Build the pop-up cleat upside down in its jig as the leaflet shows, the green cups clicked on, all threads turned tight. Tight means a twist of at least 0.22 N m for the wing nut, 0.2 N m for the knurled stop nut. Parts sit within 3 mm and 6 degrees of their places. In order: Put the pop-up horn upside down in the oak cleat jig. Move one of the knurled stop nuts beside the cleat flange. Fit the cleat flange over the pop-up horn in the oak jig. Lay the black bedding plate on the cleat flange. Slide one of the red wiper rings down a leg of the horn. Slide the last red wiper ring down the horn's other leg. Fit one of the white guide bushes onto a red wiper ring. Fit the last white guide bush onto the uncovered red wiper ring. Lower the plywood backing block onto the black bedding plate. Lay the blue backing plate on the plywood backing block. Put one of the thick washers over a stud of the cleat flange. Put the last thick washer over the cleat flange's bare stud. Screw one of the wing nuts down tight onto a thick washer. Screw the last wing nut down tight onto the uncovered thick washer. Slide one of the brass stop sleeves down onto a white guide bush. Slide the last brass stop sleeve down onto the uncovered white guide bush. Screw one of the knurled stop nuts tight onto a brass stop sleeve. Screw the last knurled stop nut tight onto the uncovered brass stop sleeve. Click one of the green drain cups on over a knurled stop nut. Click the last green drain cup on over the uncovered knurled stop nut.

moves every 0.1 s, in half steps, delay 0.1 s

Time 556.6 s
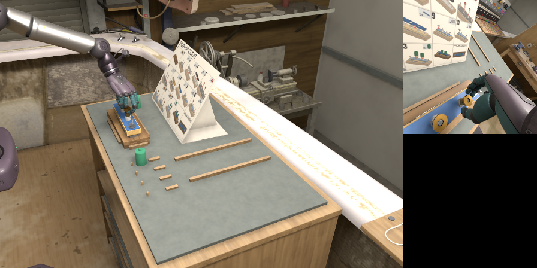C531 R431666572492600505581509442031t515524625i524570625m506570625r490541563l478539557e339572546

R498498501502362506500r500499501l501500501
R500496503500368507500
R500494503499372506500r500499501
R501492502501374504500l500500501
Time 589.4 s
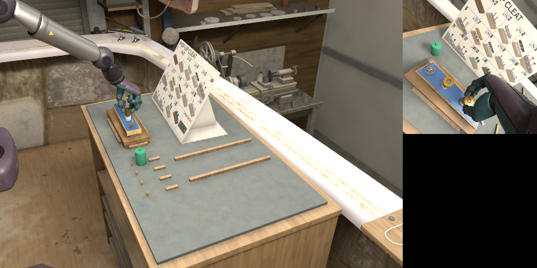C531 R431668572485598491582518555017t514529624i524561625m506563625r490542557l479541551e359560518

R499498496497580500500
R500498497497572500500
R499498498497562500500
R499498498497552500500
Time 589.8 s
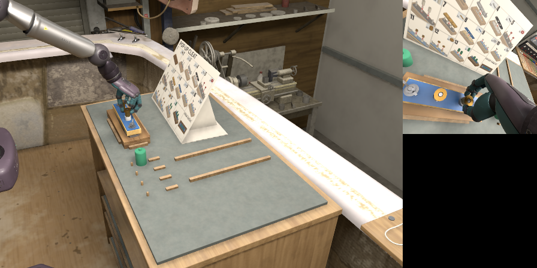C531 R431668572483598499598517511018t514529624i524561625m506563625r490542556l478542551e350563530

R499496498497536500500
hold
Rt507529489r500501500
R499498498
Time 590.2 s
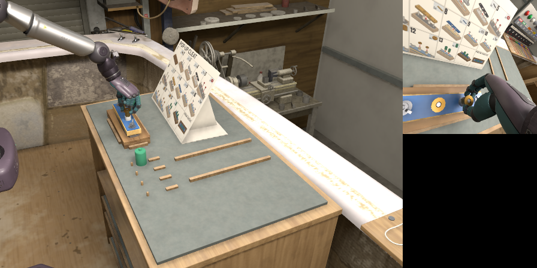C531 R431667572483599503597517484017t514530624i524561625m506564625r490542556l478542551e346566536

hold
hold
R499498498500512500500
R498498497501524502500
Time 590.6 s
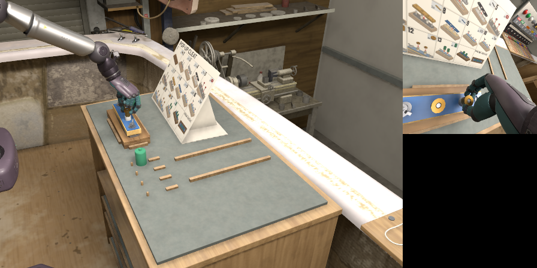C531 R431667572484599503597517483017t515530624i524561625m506563625r490543556l478542551e346566536

R498498497501540502500
R499498496498548501500
R499498496498550501500
R498498497498546501500
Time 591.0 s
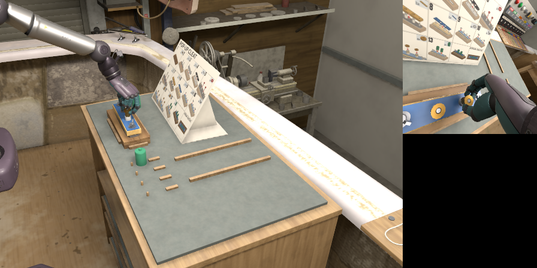C531 R431667572484599506594517470017t515530624i524561625m506564625r490543556l478542551e345568540

R498498497500532500500
hold
hold
hold
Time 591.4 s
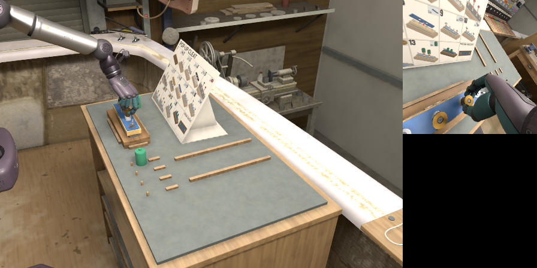C531 R432667572486599508584517449017t515530624i524561625m506564625r490543556l478542551e344571544

hold
R498498497501514502500
R499498496501528502500
R499498496501542502500
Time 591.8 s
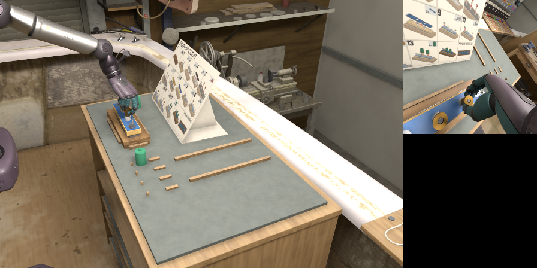C531 R432667572486599509582517446017t515530624i524561625m506564625r490543556l478542551e344571544

R499498496500550500500
R496498495500550500500
R496498495500546500500
R496498495500532500500t509528489i497488495m499484493
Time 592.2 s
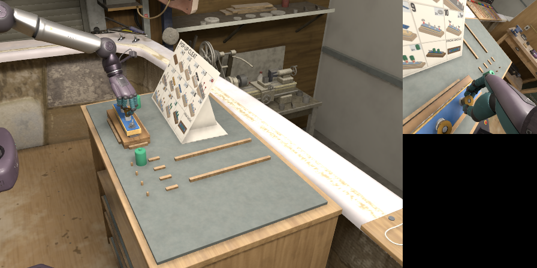C531 R432668572489599512566517427017t514530624i524561625m506565625r490543556l478542551e344575548

hold
hold
hold
hold
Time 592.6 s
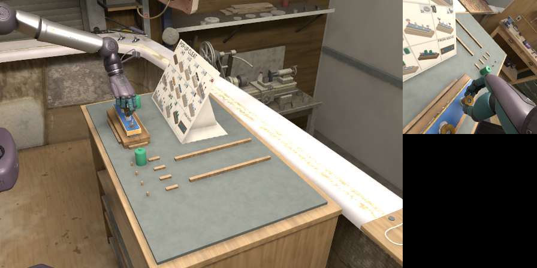C531 R432668572490599514559517421017t514530624i524561625m506565625r490543556l478542551e344577550

R498498497501514502500
R496498495501526502500
R496498495501542502500
R496496495501550502500
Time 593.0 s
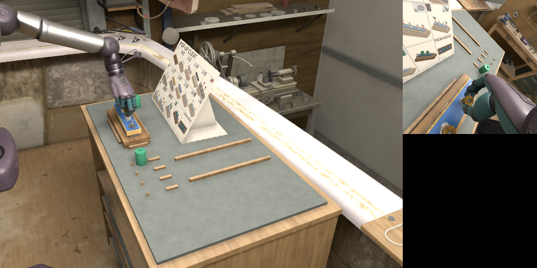C531 R432668572491599514553517417017t514530624i524560625m506565625r490543556l478542551e345578550

R496498495501552502500
R496496495501546502500
R496498495500534500500t510528489m499483493
hold
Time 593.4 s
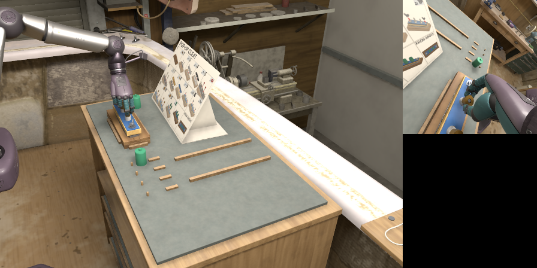C531 R432668572495598516532517407017t513530624i524560625m506565625r490543556l478542551e347581553

Rt512528489
hold
hold
R496496495500508503500
R495496494500516503500t513529489
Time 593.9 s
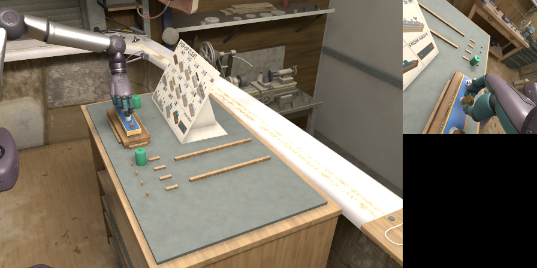C531 R432668572496599517525517405017t513530624i524560625m505564625r490543556l478542551e348582554

R495496494501522502500
R495498494501522502500
R496498495501518502500
hold
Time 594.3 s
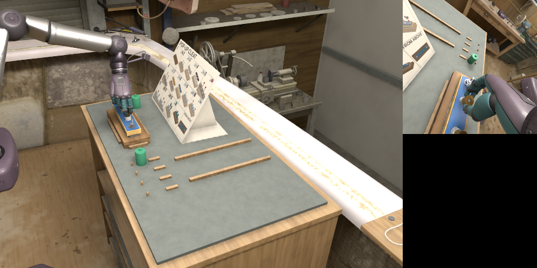C531 R432668572497599517516517403017t514531624i524560625m505564625r490543556l478542551e349583555

hold
hold
R496498495500502500500t513529488i497487496
hold
Rt511522492i497491497m500487495
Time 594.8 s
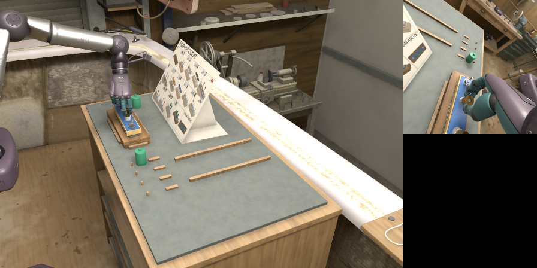C531 R432668572498599517512517402017t514531624i525560625m505564625r490543556l478542551e350584555

R495498494501498502500t504508498i498497498m500496498
R495498494501492502500t500499500i500501500m500501500
R494498495501482502500t500497500i500503500m500503500
R495498496500470500500t501496500i500505500m500505500
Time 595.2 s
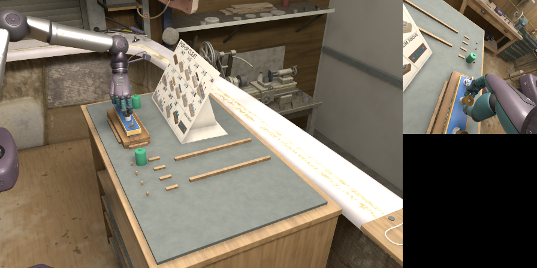C531 R432668572498599517514517402019t513529625i525561625m505565625r490543556l478542551e349584555

R498498497500448500500t501495500i499506500r500498503l500498504
R502498499500422500500t501497500i499506500m501501500r500497504l500499503
R503498498500394500500t501499500i499503500r500498507l501498505
R503498500500374500500
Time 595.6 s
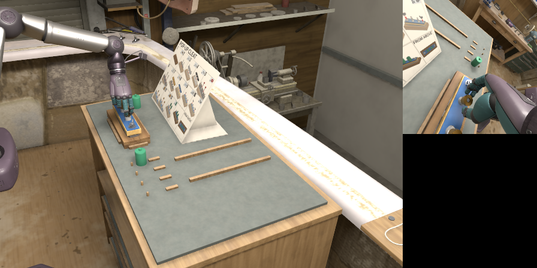C531 R431667572493599516536517408030t514524625i525568625m506570625r490541559l478540553e347580552

R503498500500360500500t501501500i499499500r500499503l500500502
R501498502500354500500r500500502l500500502
R500498503502352499500r500500502
R500496503502356499500l501499502
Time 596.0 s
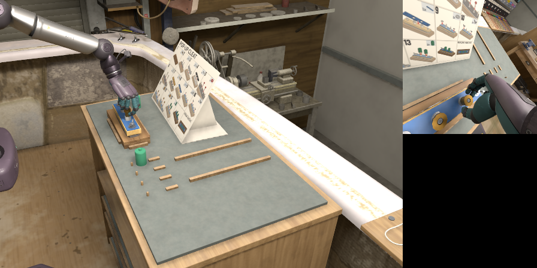C531 R431668572485598509582518446029t515524625i524569625m506569625r490540564l478540557e345570542

R498496501502372496500r500500501l500500502
R498494501502398496500r500500501
R497496500500434497500l500500501
R499496498
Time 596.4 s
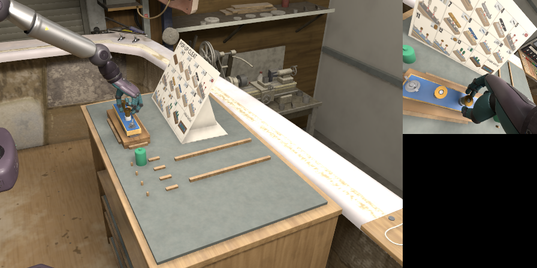C531 R431668572483598495596518523029t515525624i523569625m506569625r490540566l478539559e353561526

R499498498500486500500
hold
hold
hold
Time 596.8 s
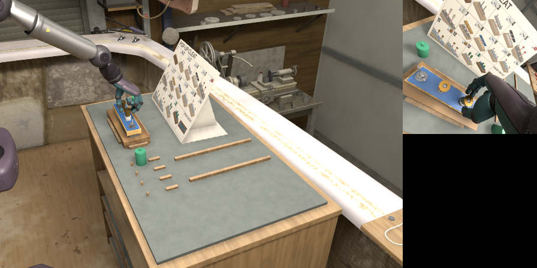C531 R431667572484598493591517537029t515525624i523569625m506569625r490540566l479539560e355560523

R499498496t500505500i500496500m500495500
R501496494
Rt500505500i500496500m500495500
R499498496500502500500t500500499i500496500m500499499
